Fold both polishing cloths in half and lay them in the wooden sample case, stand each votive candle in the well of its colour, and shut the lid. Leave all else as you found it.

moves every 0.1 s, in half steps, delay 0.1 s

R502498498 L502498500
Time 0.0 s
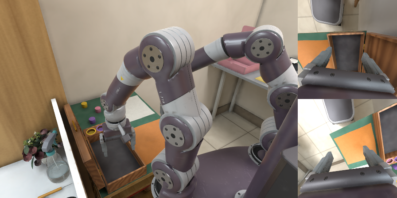C533 R529624412499600500405499469094e582534380 L474635372499600500405499469094e511528342

R502494498 L502494500
R502482500e500484500 L502482498e500484500
R502466500e500466500 L502466498e500466500
R502452500e500454500 L502452498e500454498
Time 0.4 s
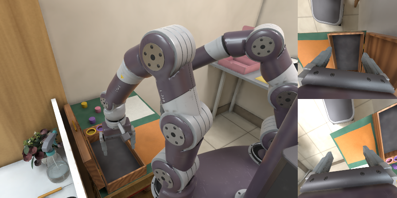C533 R529622412499600500405499469094e582533380 L474632372499600500405499469094e511527341

R502446498e502454498 L502444498e507454495
R502448498e502454498 L502446500e505454497
R502452498e500456500 L502452500e500456500
R502456500e500458500 L502456500e500456502
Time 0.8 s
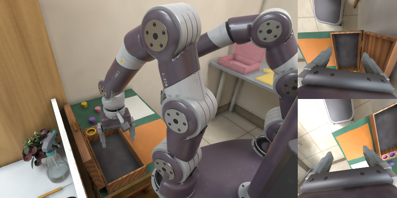C533 R529612412499600500405499469094e582523380 L474623372499600500405499469094e512517341

R502458500e500458500 L502458498e500458500
R502458500e500456500 L502458498e500458500
R502460498e498458500 L502460500e498458502
R502468498e496460501 L502468500e493460507
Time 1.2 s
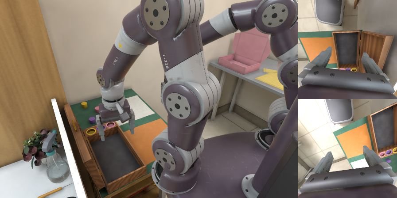C533 R529602412499600500405499469094e582514380 L474613372499600500405499469094e512508341

Re496476501 L502484498e493476507
hold
hold
L502496500
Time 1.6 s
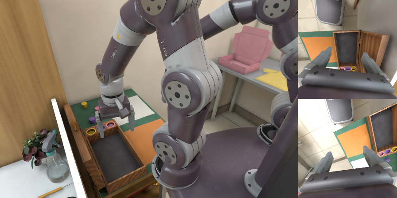C533 R529600412500600500405500469094e581509381 L474610372500600500405499469094e511503342

hold
R504498501500500500497 L504498501500500500497
R515506505500494500500 L517504509500508500500
R532516512500484500493 L535512520500516500495
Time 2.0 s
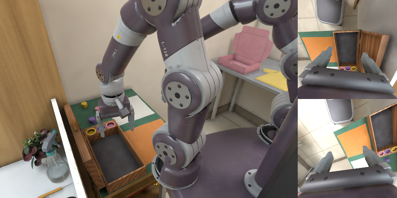C533 R530600412500600500405500468091e581509381 L474610372500600500405499469091e511503342

R553528519500474500500 L557522534500526500500
R569538526500466500495 L575530545500534500494
R574542529500462500500 L583532551500538500500
R574542529500462500495 L583532551502540500495
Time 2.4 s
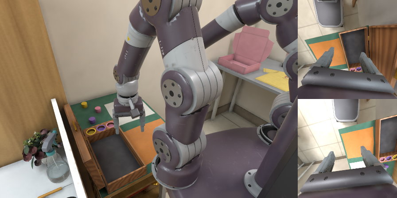C533 R541607417499600500414499450081e585509382 L486616380499600499401499489080e512504345

R572540529500462500500 L579532550502540498500
R572540529500460500495 L579532548502540498495
R570540528502460500500 L579532548500538498500
R571540526502462498495 L579532548500540498496
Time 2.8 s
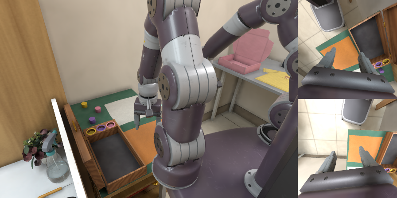C533 R554615422499600499429499430071e589510386 L500622390498600499401499515070e514506355

R569540526500462498500 L577530548502540498500
R567538526500462498495 L575530547503540496495
R568538528502460500500 L577532548501540496500
R569540526502460500495 L577532550500540498495
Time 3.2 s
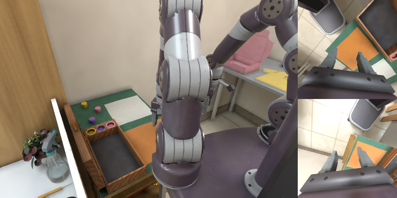C533 R570624429499600499454499411061e592512392 L518630401499600499411499545061e519511367

R569540526500460498500 L577532550502540498500
R569540526500462498495 L575530547502540498495
R568540528502462498500 L577530548502540498500
R568540528502462500495 L577532548500540498495
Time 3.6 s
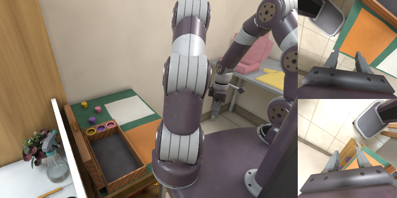C533 R584633435499600499481499402051e596516400 L534637411498600499427499569051e528518377

R570542528502460500500 L579534550501542496500
R572542531502460498495 L581534550501542496494
R572542529500462498500 L582534553502540498500
R570542530502462498497 L581532550502538498500
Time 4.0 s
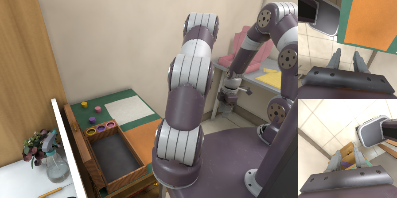C533 R599642441499600500509500400041e603522409 L550644422499600499450500587040e538527386

R559536524502468498500 L568526542502532498500
R544526518502476498500 L549520531502524498500
R525512508 L528510517502514498500
R508502503500496498500 L507502505500506498497
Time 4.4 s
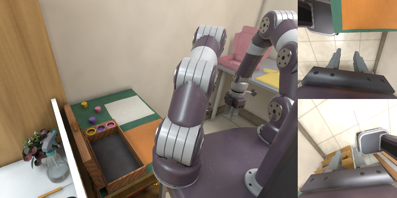C533 R611650446499600500529500404038e610528416 L563650430499600500469500595040e547536392

hold
R498498498
hold
hold
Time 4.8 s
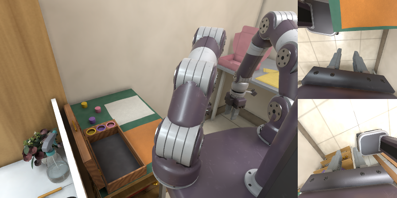C533 R611650446500600500530500405038e611529417 L563650431499600500470500596037e547537392

hold
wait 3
R496496497 L499498496
hold
R499496496
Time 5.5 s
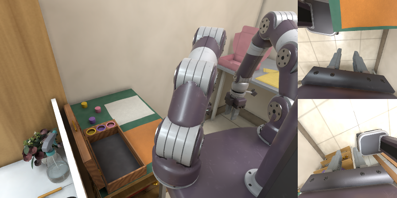C533 R611650446500600500530500405038e611529417 L563650431500600500470500595037e547537392

hold
hold
hold
B501498503
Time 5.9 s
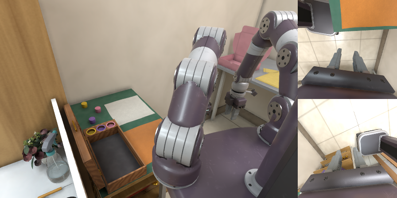C533 R611649446500600500530500405038e611529417 L563650430499600500470500595037e547537392

B502495508
B503490514
L500498500 B504486520
B506481527
